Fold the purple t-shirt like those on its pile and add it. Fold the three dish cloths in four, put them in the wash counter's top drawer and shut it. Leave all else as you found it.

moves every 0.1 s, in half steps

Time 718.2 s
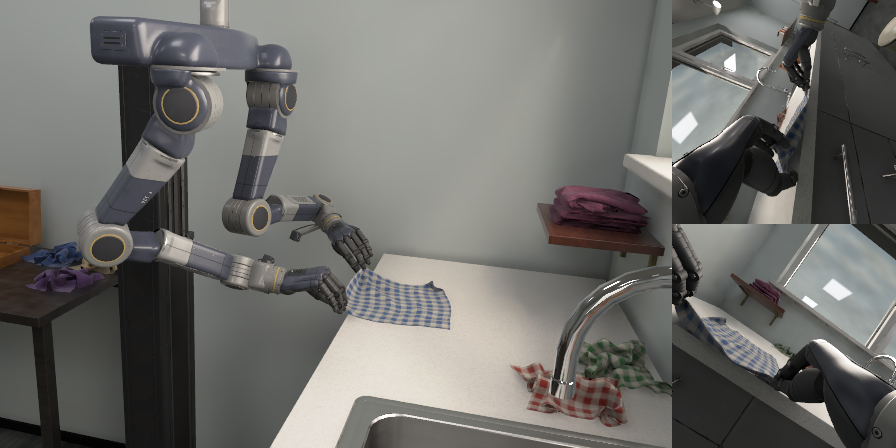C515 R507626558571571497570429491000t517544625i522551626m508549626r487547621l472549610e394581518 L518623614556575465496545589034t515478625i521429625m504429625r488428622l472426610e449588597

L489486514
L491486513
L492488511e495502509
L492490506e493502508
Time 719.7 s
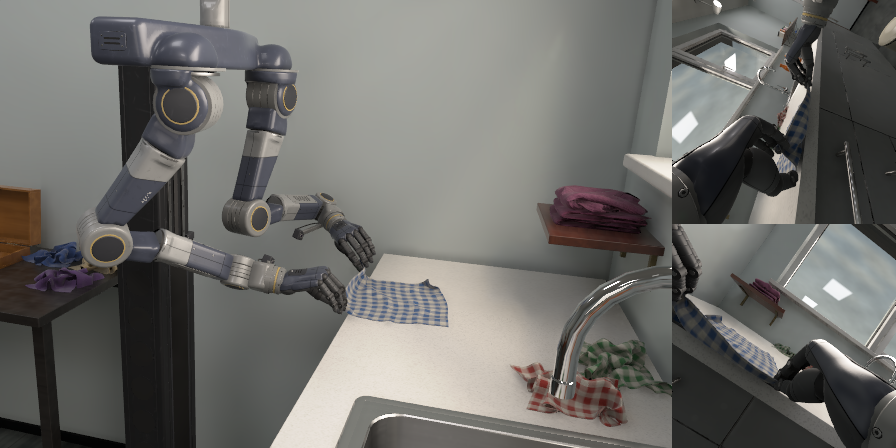C515 R507626558571571497570429491000t517544625i522551626m508549626r487547621l472549610e394581518 L521623615556575465496545589034t515478625i521429625m504428625r488428622l472426610e449589600

L507504496
hold
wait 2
Li500493500
Li500483501
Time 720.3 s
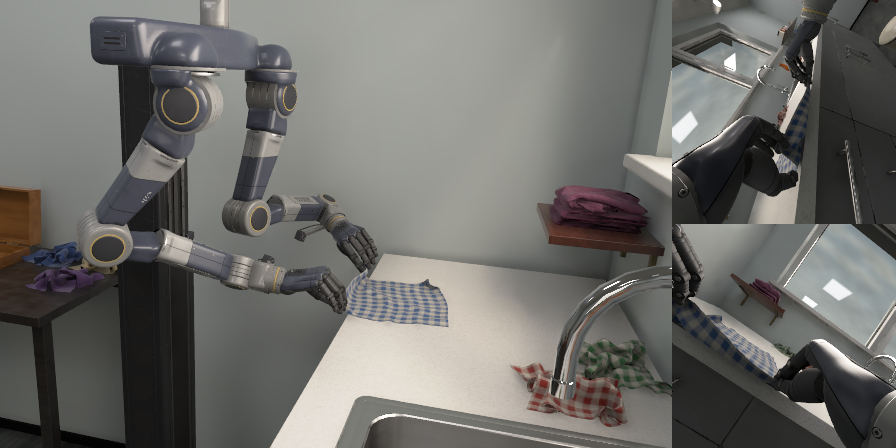C515 R507626558571571497570429491000t517544625i522551626m508549626r487547621l472549610e394581518 L522623615556575465496545589036t515478625i521427625m504428625r488428622l472426610e449589600

Li500483500
Li500483499
Li501483497
Li501483496
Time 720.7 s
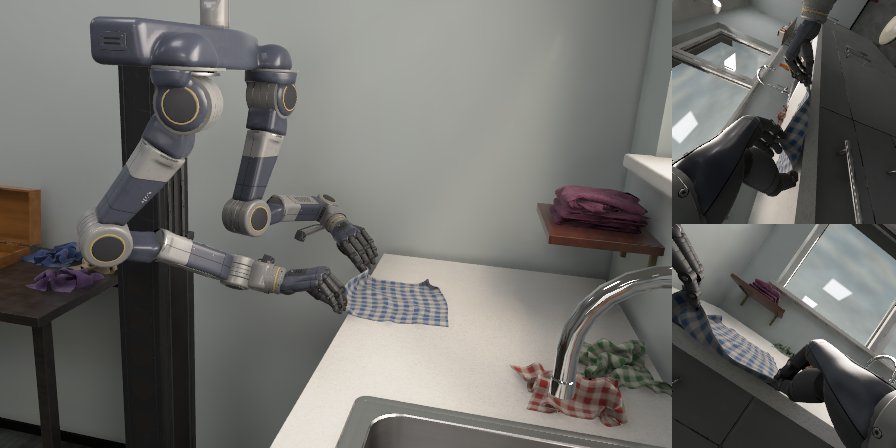C515 R507626558571571497570429491000t517544625i522551626m508549626r487547621l472549610e394581518 L522623615556575465496545589047t515478625i521403625m504428625r488428622l472426610e449589600

Li501485496
hold
Li500494498
Li500495498
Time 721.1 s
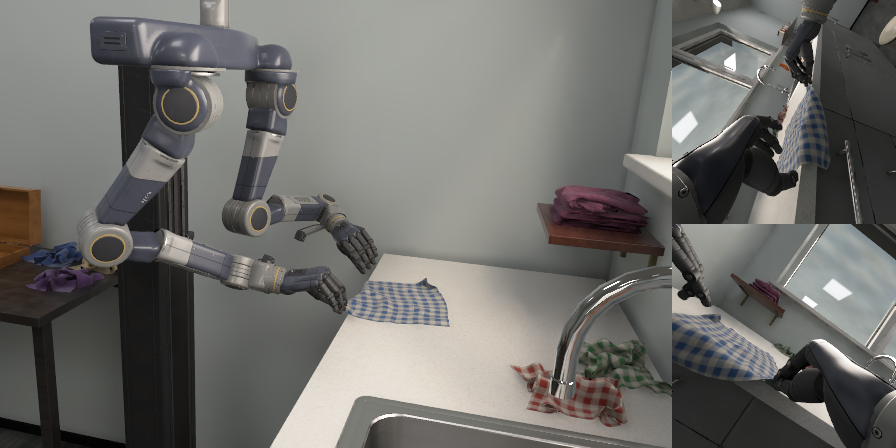C515 R507626558571571497570429491000t517544625i522551626m508549626r487547621l472549610e394581518 L522623615556575465496545589055t515478625i522388621m504428625r488428622l472426610e449589600

Li500495498
hold
Li500497499
Li500497499
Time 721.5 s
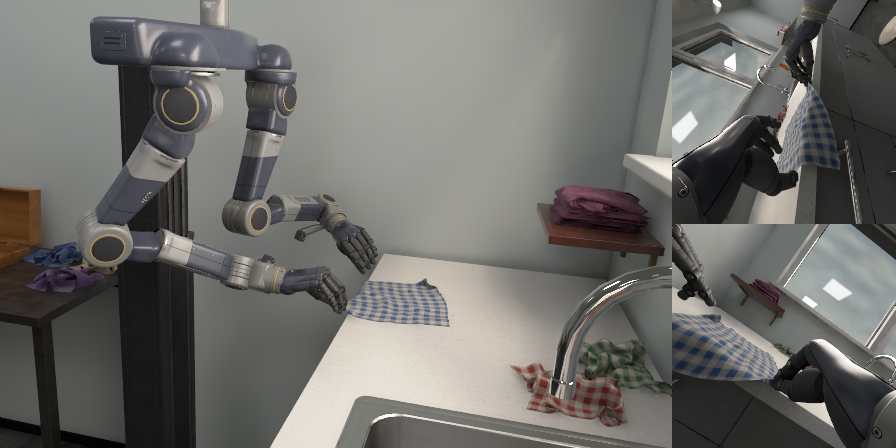C515 R507626558571571497570429491000t517544625i522551626m508549626r487547621l472549610e394581518 L522623615556575465496545589058t515478625i522383619m504428625r488428622l472426610e449589600

Li500497499
hold
hold
hold
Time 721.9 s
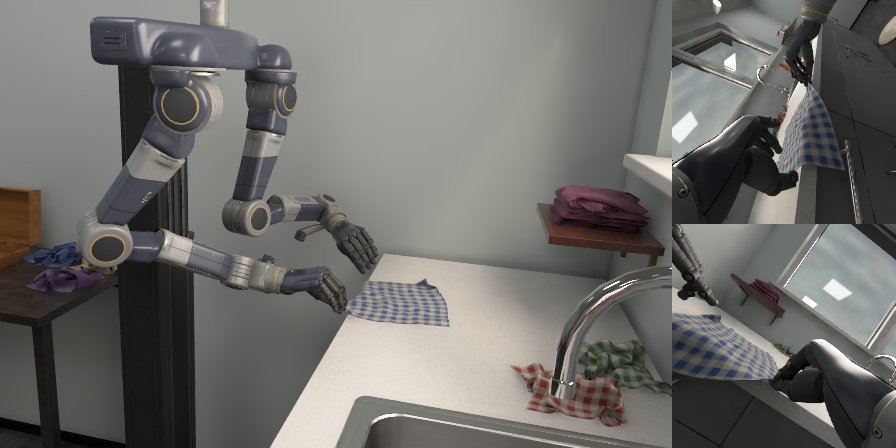C515 R507626558571571497570429491000t517544625i522551626m508549626r487547621l472549610e394581518 L522623615556575465496545589059t515478625i522380618m504428625r488428622l472426610e449589600

hold
hold
hold
hold
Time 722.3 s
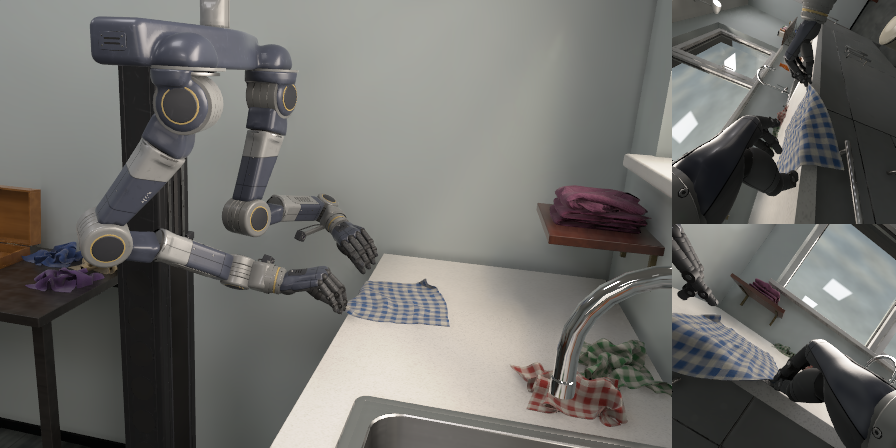C515 R507626558571571497570429491000t517544625i522551626m508549626r487547621l472549610e394581518 L522623615556575465496545589059t515478625i522380618m504428625r488428622l472426610e449589600

hold
L500484500t500496500i499519508m500505500r500505500l500504500
L504466503
L504452505t500496500m500505500r500505500l500504499
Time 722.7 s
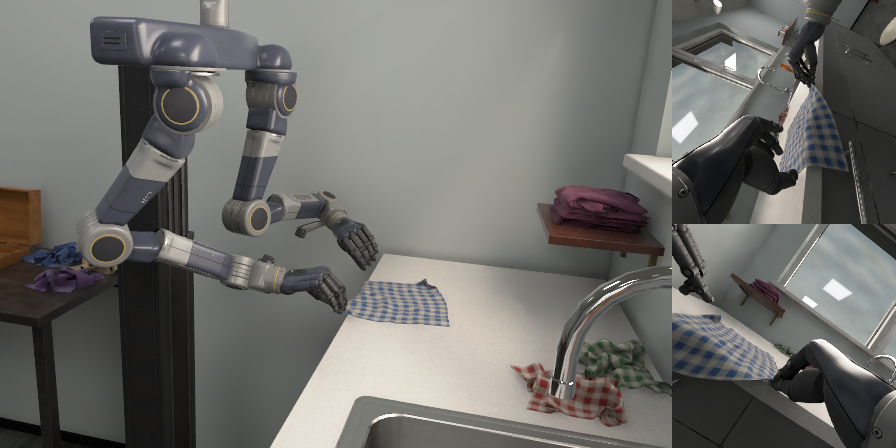C515 R507626558571571497570429491000t517544625i522551626m508549626r487547621l472549610e394581518 L522620615556575465496545589046t515475625i521397625m504432625r488432622l472429610e449589600

L504448505t500496500i500504500m500505500r500505500l500505499
L504452503500502500500t500496500i500499499m500505500r500505500l500505500
L504460503t500496500m500505500r500505500l500505500
L503476501t500496499i500496498m500505500r500505500l500505500
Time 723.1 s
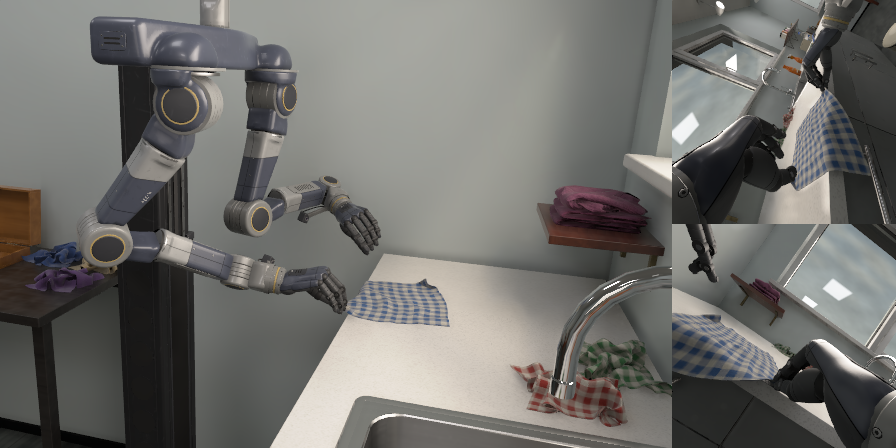C515 R507626558571571497570429491000t517544625i522551626m508549626r487547621l472549610e394581518 L523610616556575465496545589035t515471625i521405627m504438625r488438622l472435609e450590602

L500492500t500496500i500496498m500505500r500505500l500505500
Lt500496500i500496498m500505500r500505500l500505500
Lt500497500i500491498m500505500r500505500l500505500
Lt500496500m500505500r500506500l500505500
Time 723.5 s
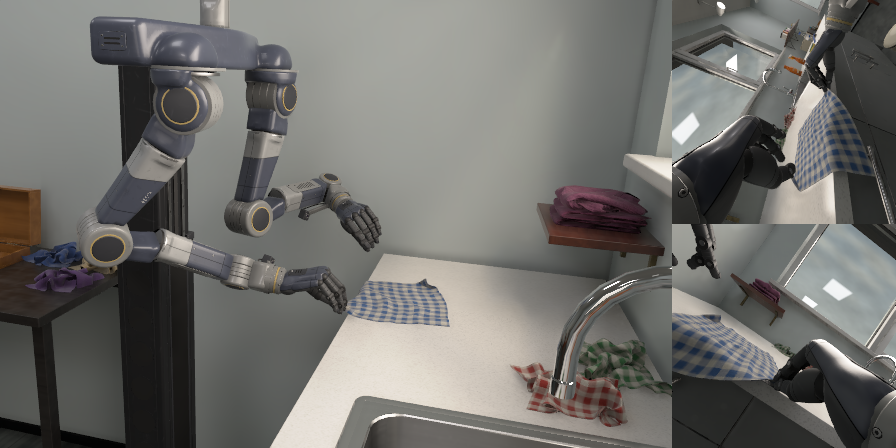C515 R507626558571571497570429491000t517544625i522551626m508549626r487547621l472549610e394581518 L524609616556575464496545589028t515466625i521403627m504444625r488444622l472442609e450590603

Lt500496500i500493498m500505500r500505500l501505500
Lt500496500
Lt500496500
Lt500496500l500501500
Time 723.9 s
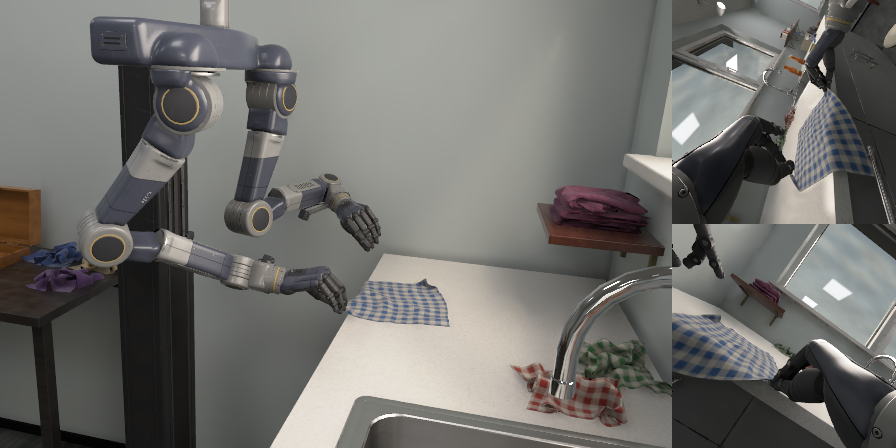C515 R507626558571571497570429491000t517544625i522551626m508549626r487547621l472549610e394581518 L524609616556575464496545589023t515462625i521398625m504449625r488449622l473446609e450590603

Lt500496500
Lt500494498i500503501m500502499r500482500l499486501
Lt500498500i501500500m500501500r500486500l499485501
Li500503500r500504499l500504500
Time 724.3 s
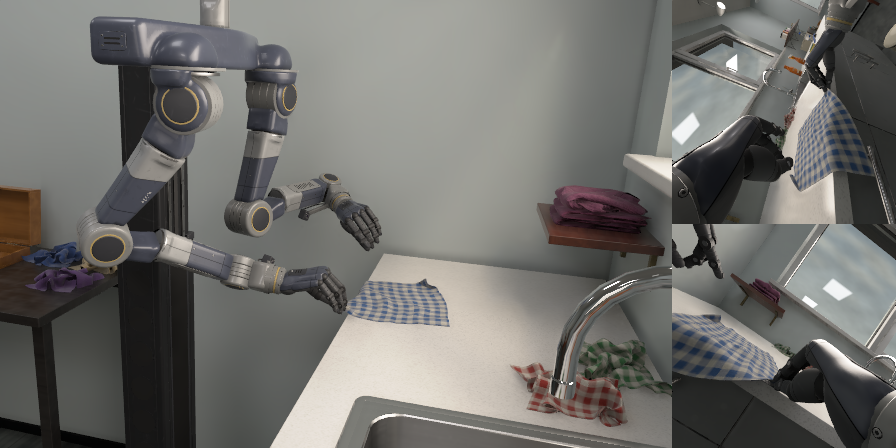C515 R507626558571571497570429491000t517544625i522551626m508549626r487547621l472549610e394581518 L524609616556575464496545589018t516457624i521399626m504450625r488437622l472436610e450590603

Lr500506500l501508499
Li500500499r500506500l501509499
Lr500505500l501504499
Li500496498
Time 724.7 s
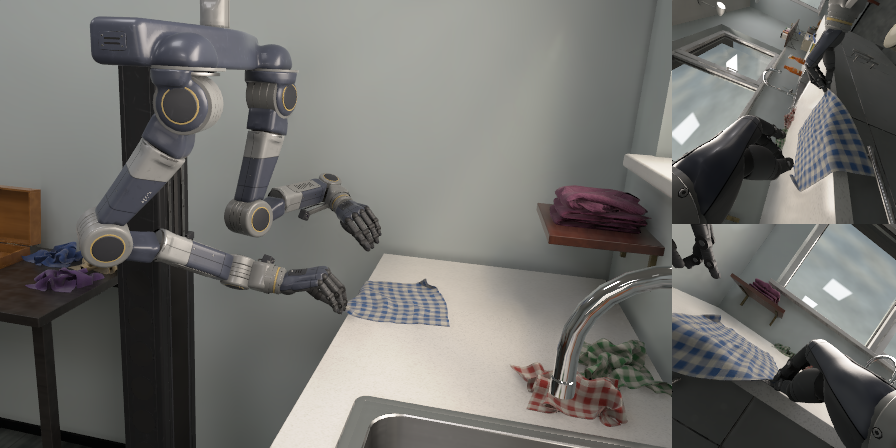C515 R507626558571571497570429491000t517544625i522551626m508549626r487547621l472549610e394581518 L524609616556575464496545589016t515458625i521405627m504450626r487445622l472446609e450590603

Lt500496498i500494498m500501499r500496500l499495501
Lt502481491i500502500m500505497r500481500l500480500
Lt504469483i500511502m501509495
Lt504470481i500514501m501510494
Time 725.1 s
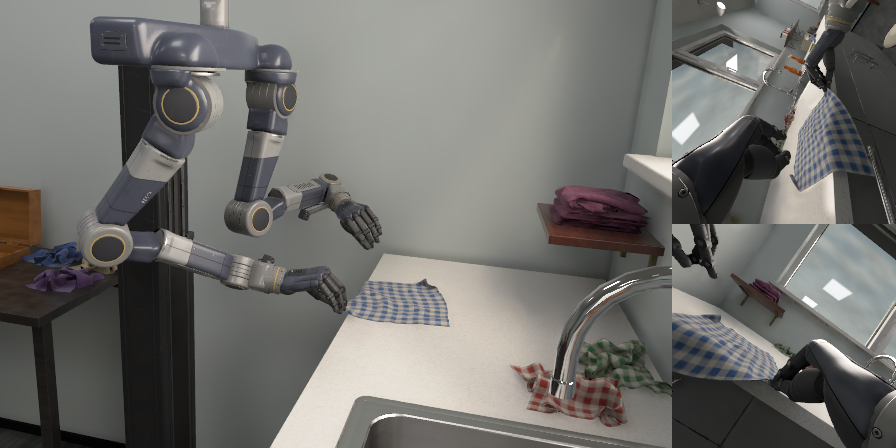C515 R507626558571571497570429491000t517544625i522551626m508549626r487547621l472549610e394581518 L524609616556575464496545589000t518441617i521411628m504454623r487432622l472431610e450590603

Lt502482488i500510501
Lt499499500i500502500m500501499
Lt495529515i500486496m499491505r500506499l500505500
hold
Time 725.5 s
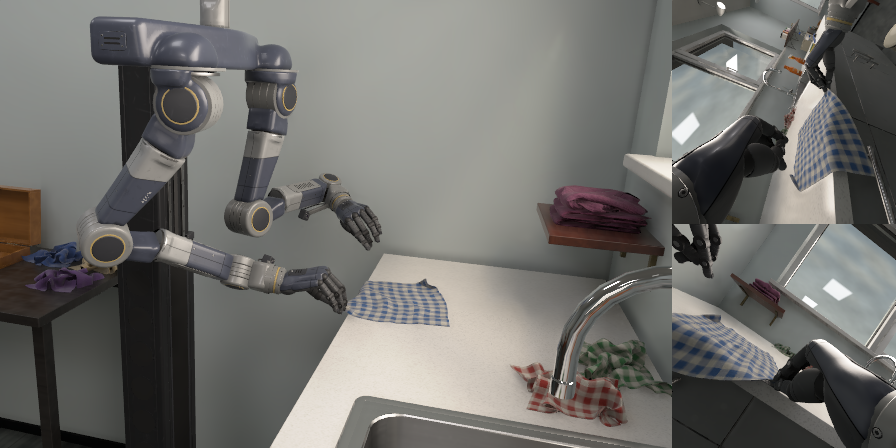C515 R507626558571571497570429491000t517544625i522551626m508549626r487547621l472549610e394581518 L524609616556575464496545589000t518434614i521414628m505457621r487430622l472428609e450590603

Li500490497r500506500l500505500
Lt498510504i500501499r500505500l500505500
Li500505500r500505500l500505500
L499500498500498500500i500505500m500498501r500505500l501505500
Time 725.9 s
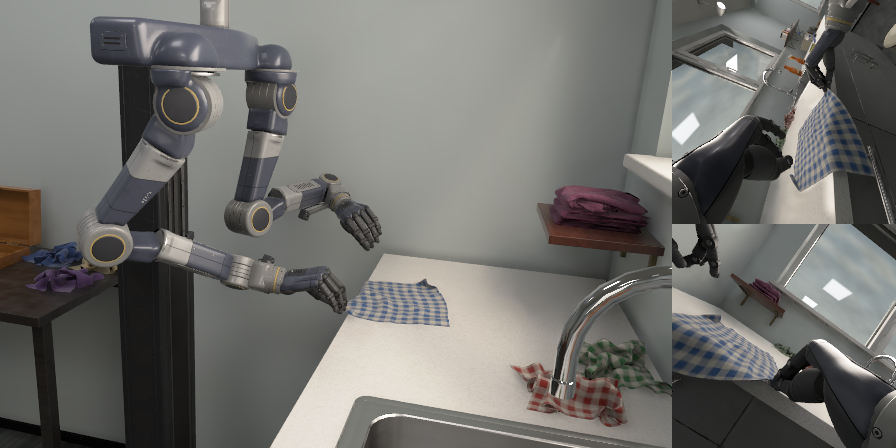C515 R507626558571571497570429491000t517544625i522551626m508549626r487547621l472549610e394581518 L524609616556575464496545589011t516455624i521407625m504451624r487438621l472435609e450590603

L501500497498494501500t499503501i500505500r500505500l501505500
L503498496497490504500i500505500r500505500l500505500
L505498493498488505500i500505500r500505500l500505500
L508498489497484508500i500505500r500505500l500505500
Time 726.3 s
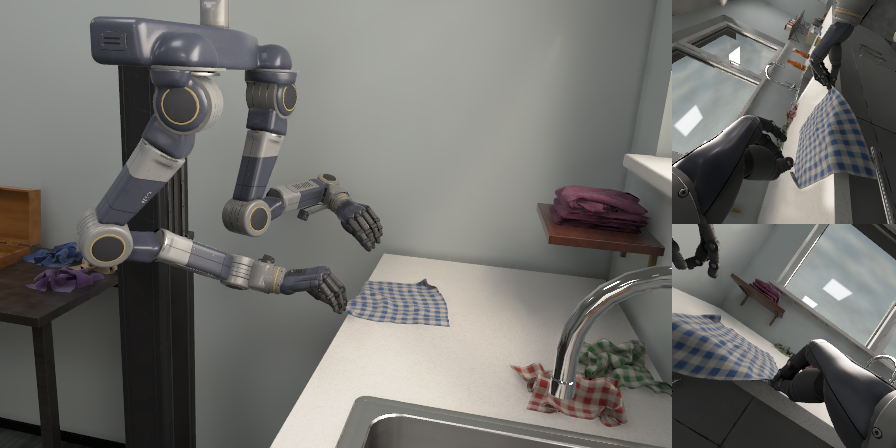C515 R507626558571571497570429491000t517544625i522551626m508549626r487547621l472549610e394581518 L525609615556576467490546588011t516457625i521414625m504450625r487444622l472442609e449589600

L510498488496480511500i500505500r500505500l500505500
L512498488496476511500t499501500i500505500l500504500
L513498485496474511500i500505500
L513498485495474513500i500505500e488482461
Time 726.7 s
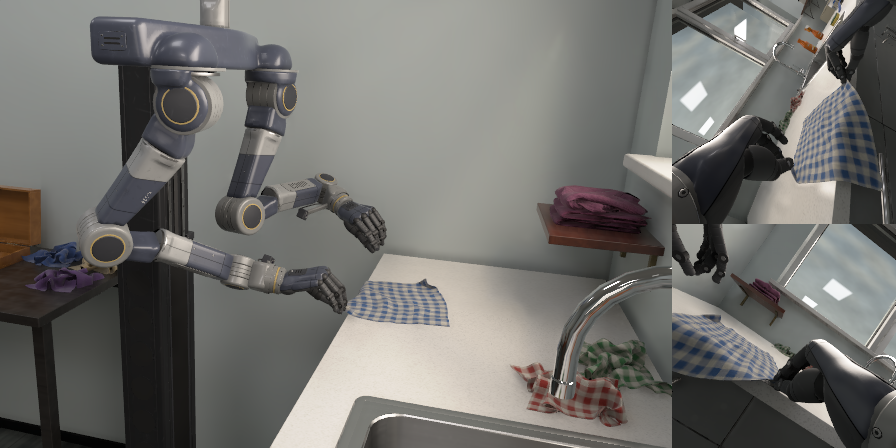C515 R507626558571571497570429491000t517544625i522551626m508549626r487547621l472549610e394581518 L527609613555580474471547583008t516458625i521420625m504450625r487449622l472447609e445586594

L513498485495472513500i500505500
L514498487495472512500i500505500
L514498487495474512500i500505500
L514498487497474512500i500505500
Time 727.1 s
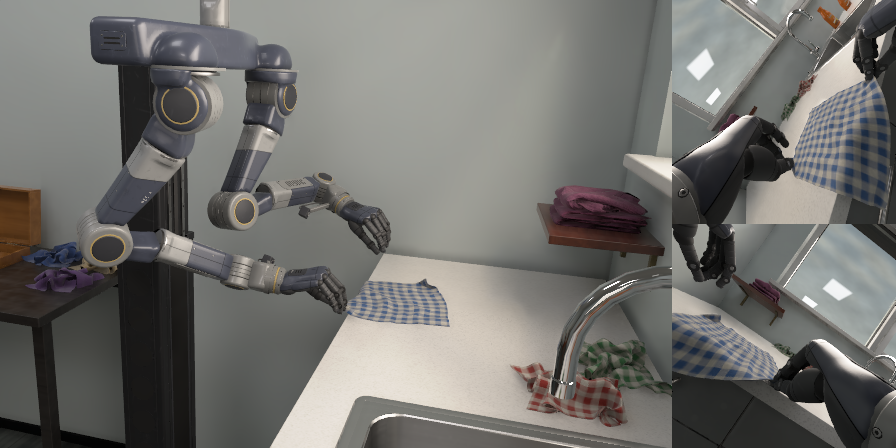C515 R507626558571571497570429491000t517544625i522551626m508549626r487547621l472549610e394581518 L531609610551584482450546573005t515458625i521426625m504450625r487449622l472447609e442582587

L514498487497474512500i500505500
L513498485495474513500i500505500
L513498485495472512500i500505500e492472461
L515500486495472512500i500505500e494472461
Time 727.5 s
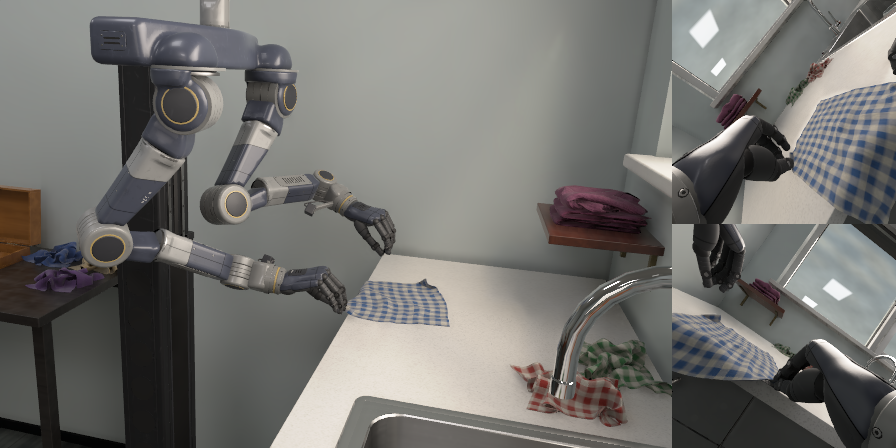C515 R507626558571571497570429491000t517544625i522551626m508549626r487547621l472549610e394581518 L533609607545589489432542560002t515458625i521433625m504450625r487449622l472447609e440577580

L515498486495474513500i500505500e495474467
L514498487497474512500i500505500e496472469
L514498487496472511500i500505500e498470465
L514498487495472512500i500505500e504470462
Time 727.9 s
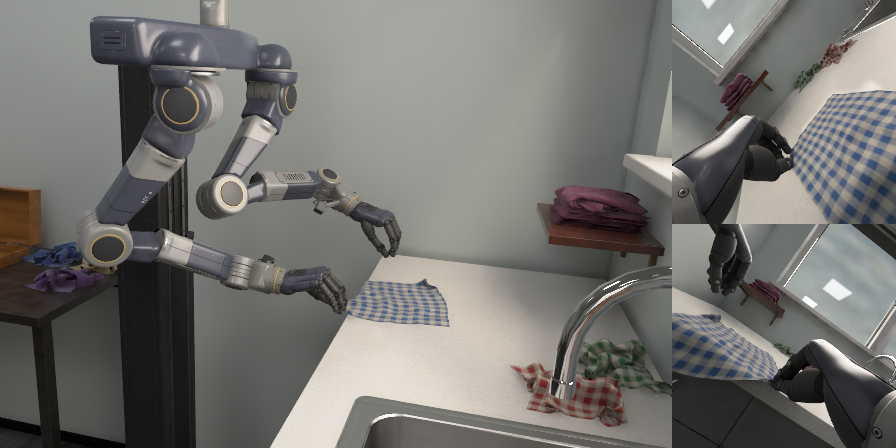C515 R507626558571571497570429491000t517544625i522551626m508549626r487547621l472549610e394581518 L537609604538592495417536543000t515458625i521439625m504450625r487449622l472447609e439571572

L514498487495474513500i500505500e510466462
L516498488495474513500i500505500e513464463
L515500486495474513500i500506500e509468469
L514500487496474511500i500506500e506470472
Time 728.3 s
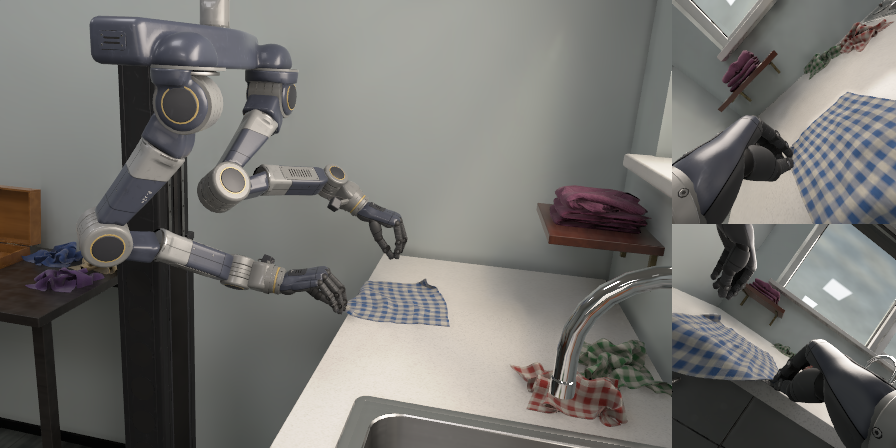C515 R507626558571571497570429491000t517544625i522551626m508549626r487547621l472549610e394581518 L540609601529596498407528523000t515458625i521445626m504450625r487449622l472447609e442564565

L514498488496474511500t501490496i500505498m500502499e507472474
L513498489496476511500t503474489i499512494m500506497e512474479
L511498490496480511500t503474489i499512494e513476480
L508498494497484508500t502485494i500508496m501504498e512480483
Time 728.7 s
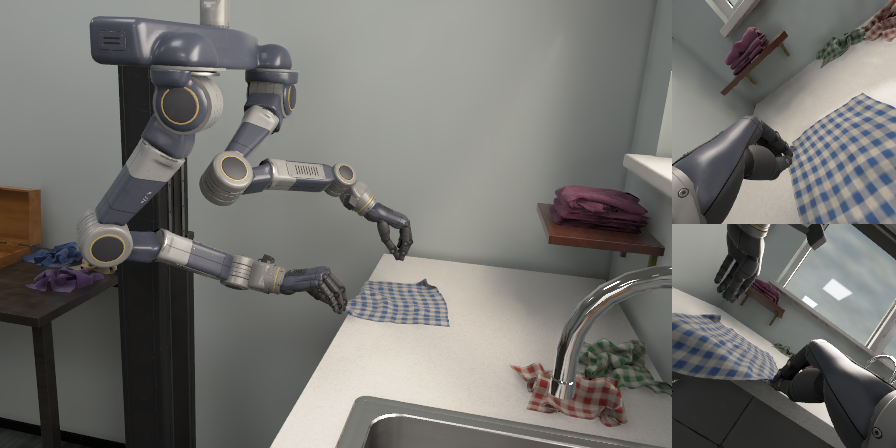C515 R507626558571571497570429491000t517544625i522551626m508549626r487547621l472549610e394581518 L543609599521598500402521506000t515453623i520445626m503451625r487449622l472447609e444558560

L506500495498488505500t501497499i501504499m501501500e509484487
L503500496499492503500t500501500i500502499m501500500e504492494
L502498499499494503500i500502499e500500500
Le498502501
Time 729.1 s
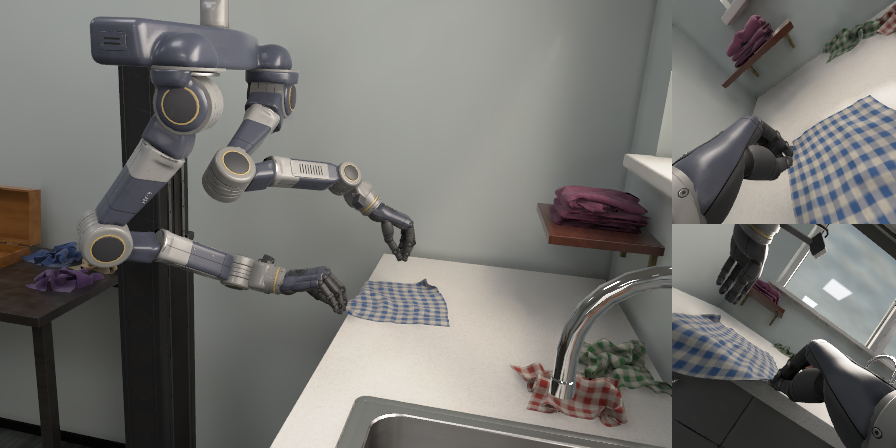C515 R508626558571571497570429491000t517544625i522551626m508549626r487547621l472549610e394581518 L544609598518598500402518498000t515455624i521445626m504450625r487449622l472447609e445556558

L498500501500500500500
hold
hold
hold
R499500498 L500500500 B499501500
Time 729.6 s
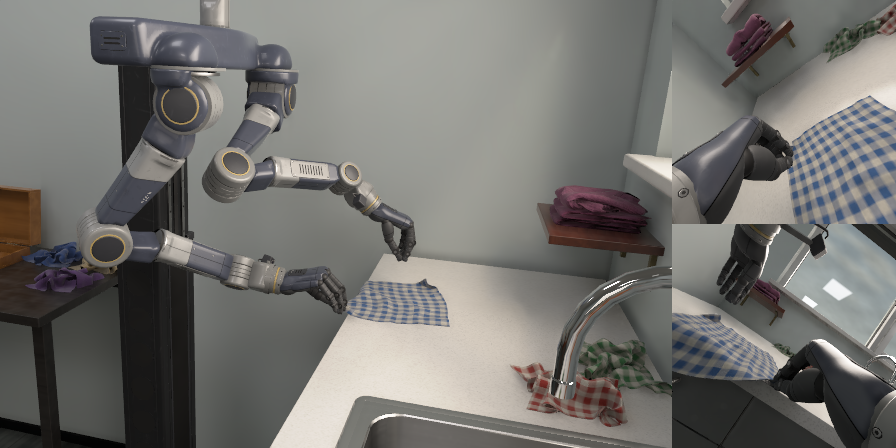C515 R507626558571571497570429491000t517544625i522551626m508549626r487547621l472549610e394581518 L544609598518598500402518498000t515455624i522445625m504450625r487449622l472447609e445556558

R503500496 L503500496i499503500 B497502500
R506498495 L505498493 B495503500
R507498492 L507498492 B494504500
R508498489 L508498489i500503499 B493505500
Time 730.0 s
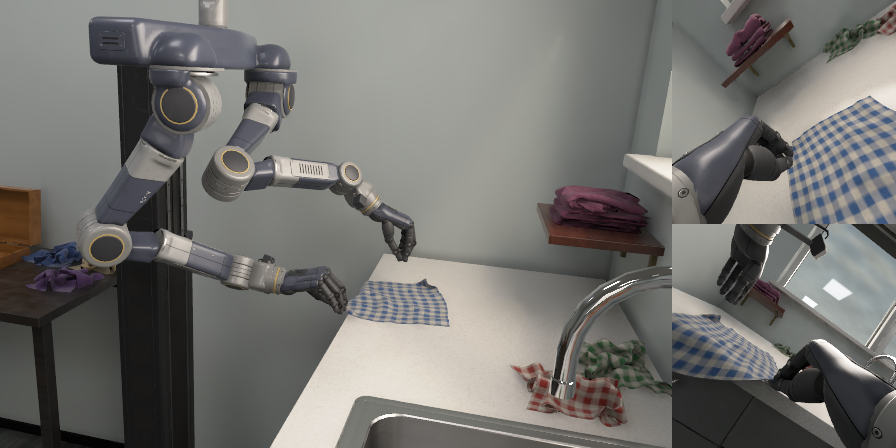C515 R508626558571571497570429491000t517544625i522551626m508549626r487547621l472549610e393581519 L544609598518598500402518498000t515456624i521445626m504450625r487449622l472447609e445556559

R513500485 L512500488 B491506500
R514500484 L514500484 B490507500
R515498481 L515498481e514482487 B489507500
R515498481498500501500 L515498481 B488508500
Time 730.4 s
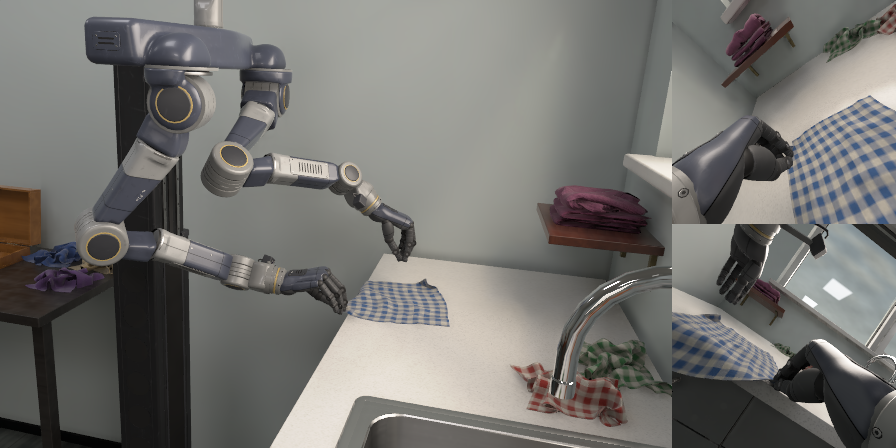C515 R508626558571571497570429491000t517544625i522551626m508549626r487547621l472549610e391582523 L544609598518598500402518498000t515456624i521445626m504450625r487449622l472447609e444553561

R519498480 L519498480 B488508500
R519498480 L519498480 B487509500
R521500479 L521500479 B487509500
R520500477e506504504 L518500478 B487509499
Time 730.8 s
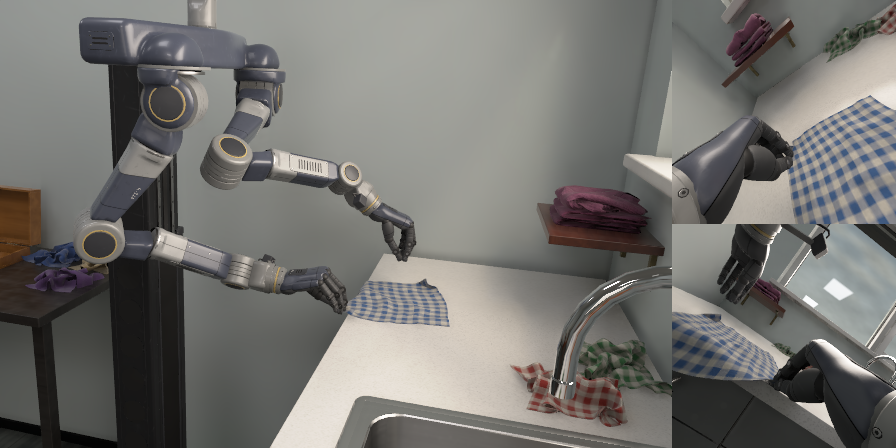C515 R508626558570571497571430491000t517544625i522551626m508549626r487547621l472549610e388583528 L544609598518598500402518498000t515456624i521445626m504450625r487449622l472447609e443550564

R518498478e505504506 L516500479 B487508499
R518498478 L518498478 B487508500
R515498481 L517498480 B488508500
R514500484 L515498481 B489508500
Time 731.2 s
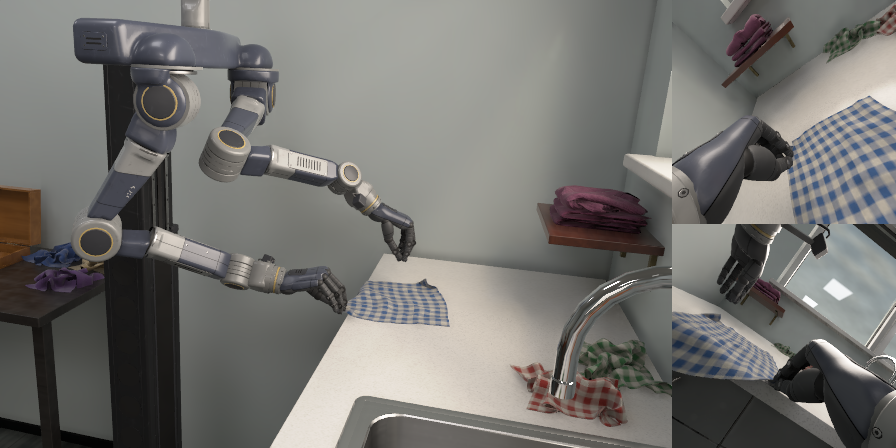C515 R507626558570571497571430491000t517544625i522551626m508549626r487547621l472549610e385584533 L544609598518598500402518498000t515456624i521445626m504450625r487449622l472447609e442546567

R514500484 L514500484 B490507500
R513500485 L514498487e506500499 B491506500
R511498486 L510500488e504506503 B493505500
R508498489 L506500490e501504502 B494504500
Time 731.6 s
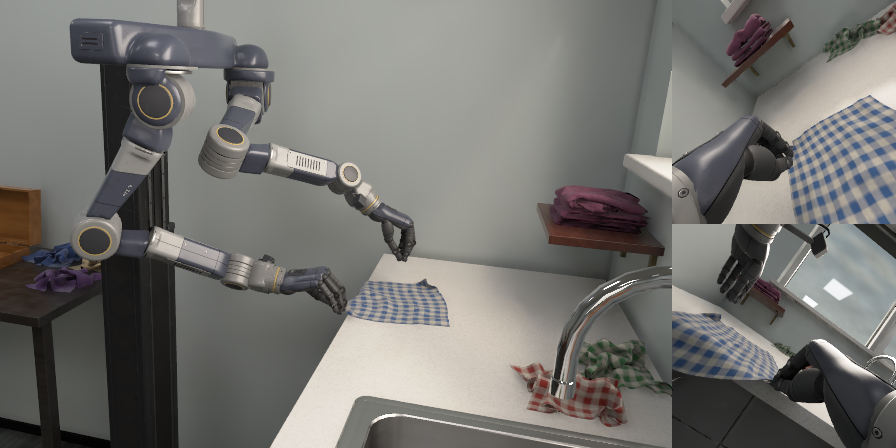C515 R507626558570571497571430491000t517544625i522551626m508549626r487547621l472549610e383585536 L544609598518598500402518498000t515456624i521445626m504450625r487449622l472447609e440546570

R505500493 L505498493e503500501 B495503500
R503500496 L503498496e502500499
B499501500
hold
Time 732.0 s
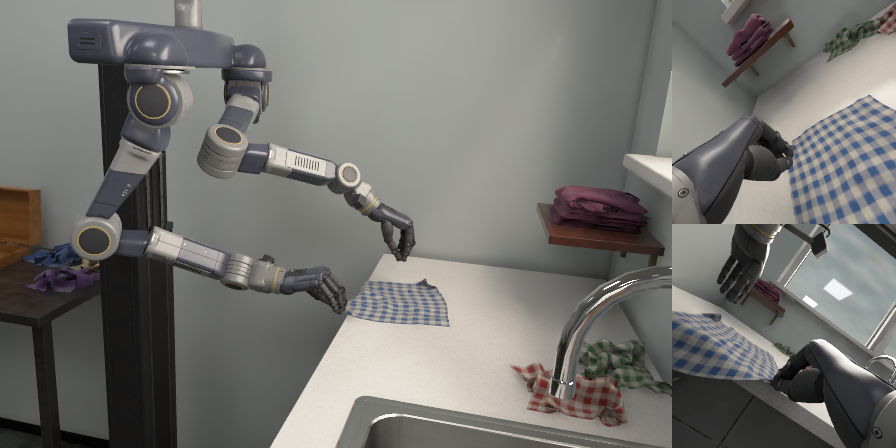C515 R507627558570571497571430491000t517544625i522551626m508549626r487547621l472549610e383585538 L544609598518598500402518498000t515456624i521445626m504450625r487449622l472447609e440546571

hold
hold
hold
L496480502e496502502
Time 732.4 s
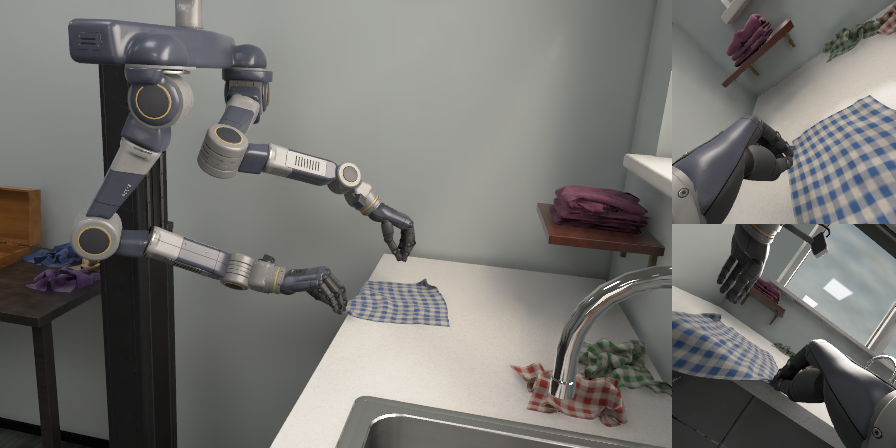C515 R507627558570571497571430491000t517544625i522551626m508549626r487547621l472549610e383585538 L544609598518598500402518498000t515456624i521445626m504450625r487449622l472447609e440546571

L498460501e492504502
L498444501e490504503
L498434501e492504502
L496430502e495504503
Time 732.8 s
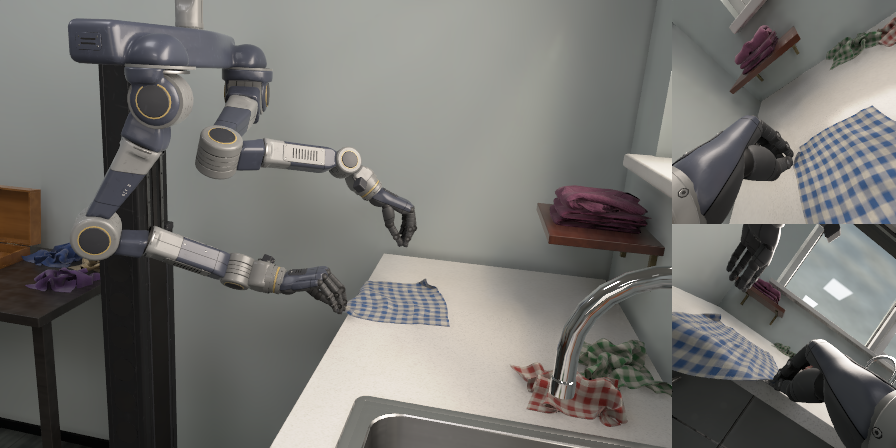C515 R507626558570571497571430491000t517544625i522551626m508549626r487547621l472549610e383585538 L544597598518598500402518498000t515456624i521445626m504450625r487449622l472447609e437547572

L497430504e499506503
L499440503e504510505
L499454503e507514505
L499474503e506510504
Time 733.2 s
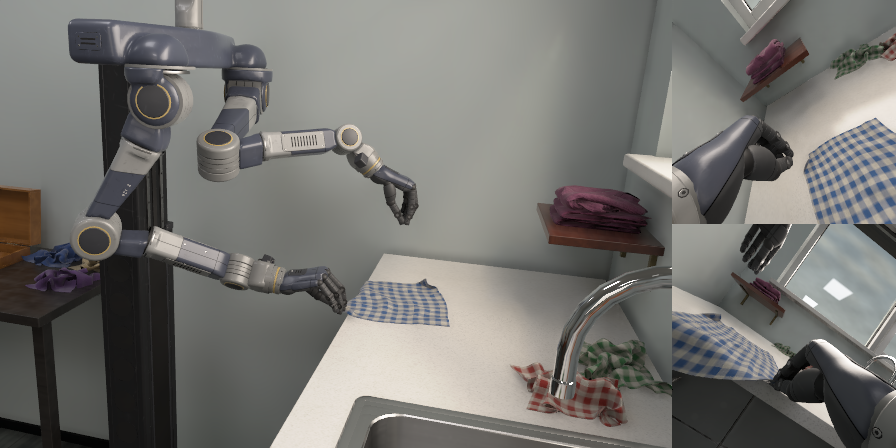C515 R507627558570571497571430491000t517544625i522551626m508549626r487547621l472549610e383585538 L544585598518598500402518498000t515456624i521445626m504450625r487449622l472447609e437549573

hold
Lt500497499i499503499
hold
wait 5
L496500502
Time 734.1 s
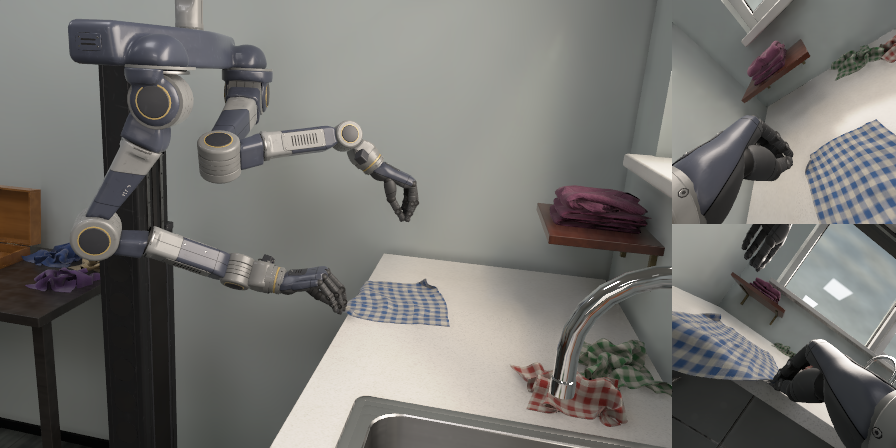C515 R507627558570571497571430491000t517544625i522551626m508549626r487547621l472549610e383585538 L544584598518598500402518498000t515456624i521445626m504450625r487449622l472447609e438549573

L494504501
L488512497499500503500e490512507
L479522494497498504500e481520511
L471530492495496504500t500498499e473526518
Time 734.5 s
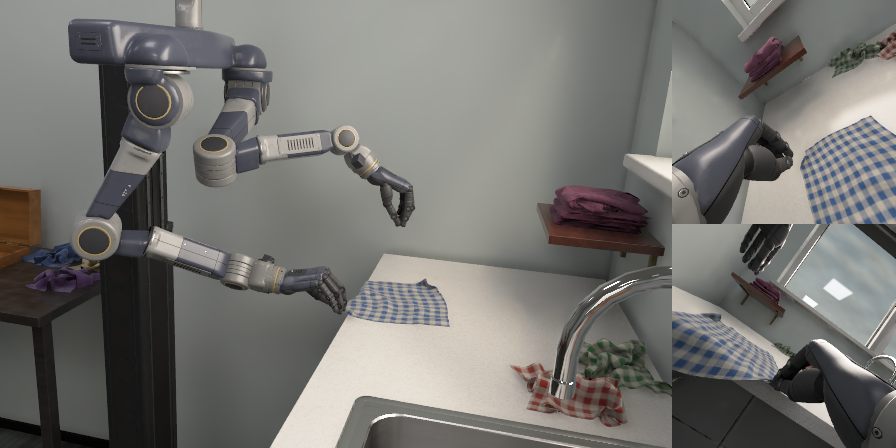C515 R507627558570571497571430491000t517544625i522551626m508549626r487547621l472549610e383585538 L541587597516599499401516497000t515456624i521445626m504450625r487449622l472447609e435551574

L465536493495496504500e465534524
L460542495495496504500e460540533
L457546499495494504500i500502499e456548542
L457546503495492504500e456552551
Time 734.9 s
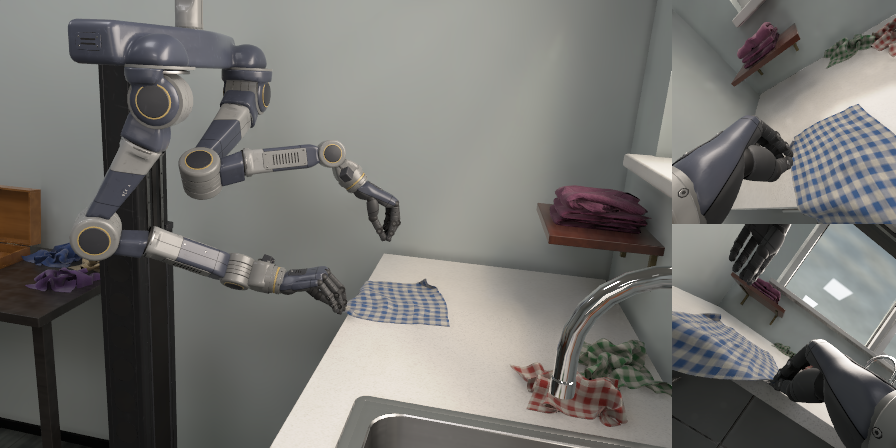C515 R507627558570571497571430491000t517544625i522551626m508549626r487547621l472549610e383585538 L532597596513599496401512493000t515456624i521445626m504450625r487449622l472447609e426560581

L460546509495490503500e456554560
L464542518494488501500e459556571
L471534523492486497500e464558582
L480522528492486493500e473558591
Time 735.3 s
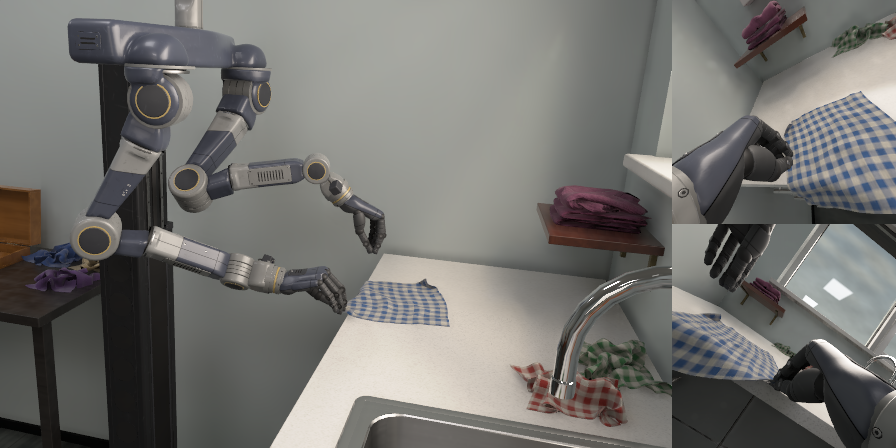C515 R507627558570571497571430491000t517544625i522551626m508549626r487547621l472549610e383585538 L525605599515599493402513483000t515456624i521445626m504450625r487449622l472447609e417573597

L492510529490486489500e485558596
L504500527489486487500i500503499e500554600
L511494523489490487500e514550602
L515498522494496492500e529542600
